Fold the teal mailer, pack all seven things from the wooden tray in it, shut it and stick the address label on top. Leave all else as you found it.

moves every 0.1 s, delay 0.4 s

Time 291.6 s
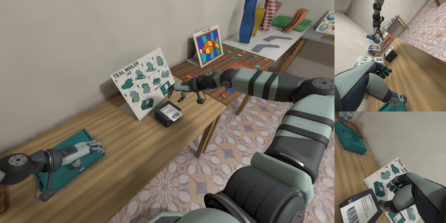C547 R509613378468594512412466534037t513514604i518564605m504564605r489565602e593556316 L432622304511598513437517424066t513500605i518422605m503422605r490421602e400528233 E469548

R517533495505501513500
R512530496505501512500
R507527497505500510500
R502523498504500509500e474506527
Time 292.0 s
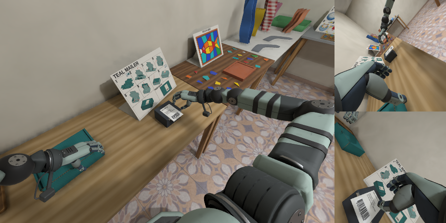C547 R517629376448583520422445530037t513514604i518564605m504564605r489565602e601573310 L432622304511599513437517424066t513500605i518422605m503422605r490421602e400528233 E469548

R498521498503500508500e472514526 Le500502500
R492512500502500506500e479513518
R489504501
R492500500501500501500
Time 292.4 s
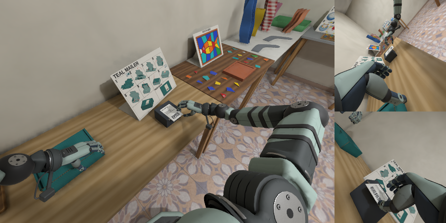C547 R519640376437574525431432527037t513514604i518564605m504564605r489565602e595575317 L432621304511598513437517424066t513500605i518422605m503422605r490421602e400528233 E469548

hold
hold
Rt500502500i500497500m500498500r500498500
Rt500505500i500495500m500495500r500495500
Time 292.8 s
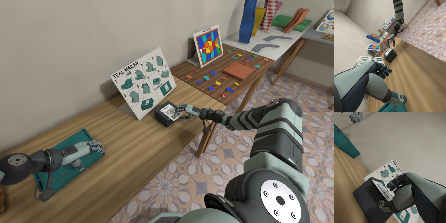C547 R516643376434571526434429526037t513514604i518564605m504564605r489565602e588579323 L432622304511598513437517424066t513500605i518422605m503422605r490421602e400528233 E469548

Ri500495500r500495500
Rt500504500i500495500m500495500r500495500
Rt500504500i500495500m500495500r500495500
Rt500504500i500495500m500495500r500495500
Rt500504500i500495500m500495500r500495500
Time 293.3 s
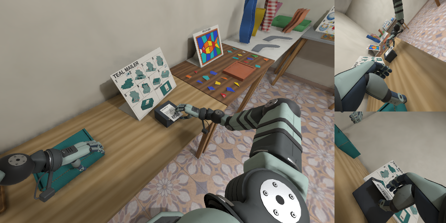C547 R516643376434571526434429526028t513518604i517559605m504560605r489560602e588579323 L432622304511598513437517424066t513500605i518422605m503422605r490421602e400528233 E469548

R500499499t500504500i500494500m500495500r500495500
Rt499504500i500494500m500495500r500495500
Rt499504500i500494500m500495500r500495500
Rt500505500i500494500m500495500r500495500
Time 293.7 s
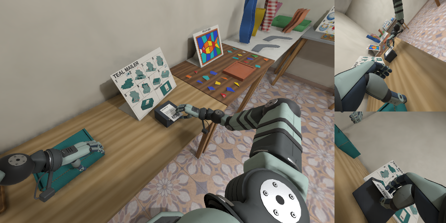C547 R516643376434571526434429526018t513522605i517552606m504554605r489554602e588579323 L432622304511598513437517424066t513500605i518422605m503422605r490421602e400528233 E469548

Rt500505500i500494500m500495500r500495500
Rt500505500m500495500r500495500
Rt500503500m500499500r500494500
Rt502515495i499490496m500497498r500494500
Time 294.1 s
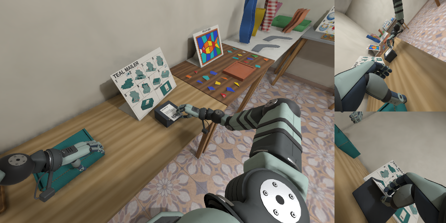C547 R516643376434571526434429526007t513527605i518546606m504547605r489548602e588579323 L432622304511598513437517424066t513500605i518422605m503422605r490421602e400528233 E469548

Rt503526488i499484492m500494496
R499499499t504530484i498480490m500492495r501494497
R499499499t504526486i499479489r502493497
R499499499i499477489m501491496
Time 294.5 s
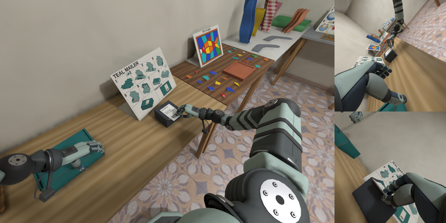C547 R516642376434570526435429526001t513531604i517544606m504545605r489542603e588579323 L432622304511598513437517424066t513500605i518422605m503422605r490421602e400528233 E469548

R499499498t503523488m501493497r501497499
R499499498
Rt502524487
hold
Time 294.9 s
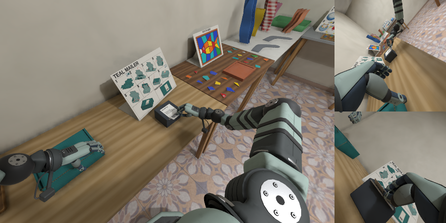C547 R516641377433570526435428526000t514535603i518543606m503542604r490538602e588578323 L432622305511598513437517424066t513500605i518422605m503422605r490421602e400528233 E469548

hold
E504500
E522501
E553501
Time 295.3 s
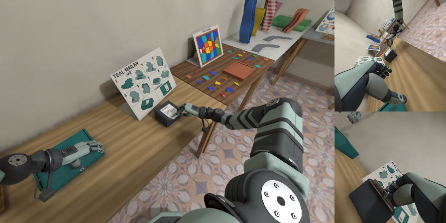C547 R515641377434570526435429526000t514534603i518543606m503541604r490538601e589578322 L432622304511598513437517424066t513500605i518422605m503422605r490421602e400528233 E469548

E587502
E615502
E628502
Rm501496498 E627502
E610502
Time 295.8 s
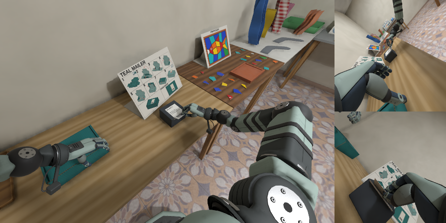C547 R542641372440570538441429537000t514534603i518543606m503541604r490538601e604578305 L446621316513598511424517437066t513500605i518422605m503422605r490421602e402528251 E480548

E581502
hold
hold
hold
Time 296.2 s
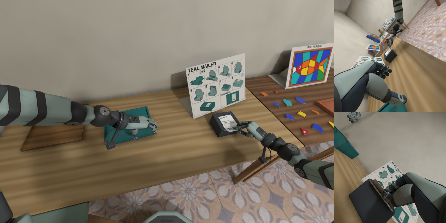C548 R601641337464570562465429561000t514534603i518543606m504542604r490538601e625578249 L491621332517598504404517479066t513500605i518422605m503422605r490421602e421528295 E508548

hold
hold
hold
hold
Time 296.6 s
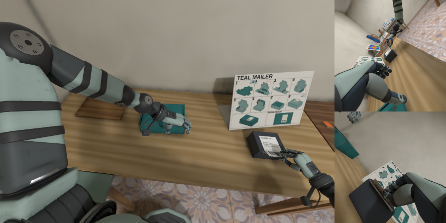C548 R621640313478570568479429567000t514534603i518543606m504542604r490538601e625578222 L512621332517598500402517500066t513500605i518422605m503422605r490421602e437528311 E520549

R497500499 L484501517500498502500
R497498499 L470502535500496504500
R497497499 L464503542499496505500
R498497500 L464503541499496505500
R499498499t501524487i497479488m499496498 L465503540500495505500
R499498499 L466503541500495505500
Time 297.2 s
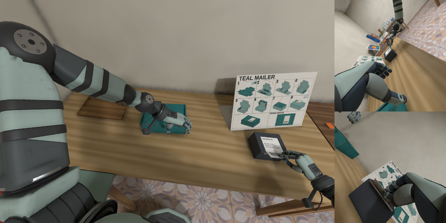C548 R621640313478570568479429567000t514534603i518543606m504542604r490537601e625577221 L506622339514599500401514497066t513500605i518422605m503422605r490421602e434529311 E520549

R499498499 L466503541500496505500
R498497499 L466503541500496505500
R498497499 L466502541500496505500
R499497500 L465502540500495505500
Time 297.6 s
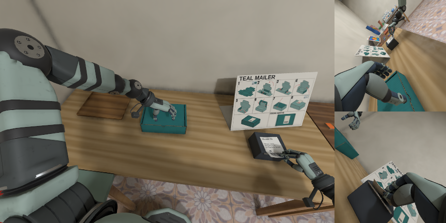C548 R621639313478570568479429567000t513535603i518542605m503542604r491536601e626576220 L491623357507600500401507491066t513500605i518422605m503422605r490421602e431532313 E520549

R499496500t502522489i497480489m501495497 L465503540500495505500
R499494500 L468503538500496505500
R498484502 L480501523
R498473503
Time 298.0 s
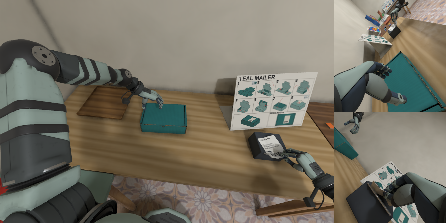C548 R621638313478570568479429567000t512535602i518541605m503542604r491536601e626576220 L475624376499600499401499484066t513500605i518422605m503422605r490421602e431539317 E520549

R501462498e497494467
R501457492t504520490m501493497e494510450
R496459491e491523453
R489465495
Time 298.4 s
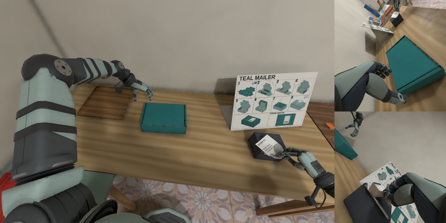C548 R621633314478571567479429567000t511537602i518540605m503543604r491536601e626572215 L466625386495600499402495481066t513500605i518422605m503422605r490421602e431546320 E520549

R475479506499499500500
R461492517t506520489m500492495
R455498522
R455500522500499500500 L499500500500499500500
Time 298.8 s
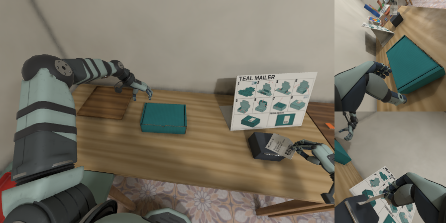C548 R620616312479570568479429567000t510537602i518539604m504543605r491536601e622581197 L466625386495600499402495481066t513500605i518422605m503422605r490421602e431546321 E520549

R453500522
R452501522 L499499498
R453500522
R453500523
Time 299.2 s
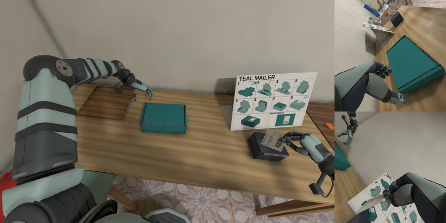C548 R601613321478571567477429567000t510537602i518538604m504543605r491536601e625570208 L467626386495600499402495480066t513500605i518422605m503422605r490421602e432546320 E520549

R454500523500499500500t507520489
R455500523
R454500522501499500500
R454500522
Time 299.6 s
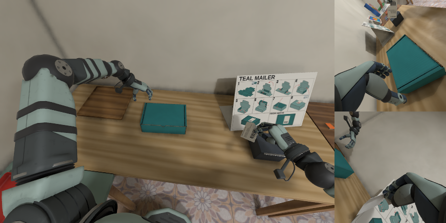C548 R581614331477571567477429567000t510537602i518538604m504543605r491536601e624563229 L466626386495600499402495480066t513500605i518422605m503422605r490421602e431546320 E520549

R455500523
R454500523t508520490m500492495
R454500523500499499500e473503540
R455500522
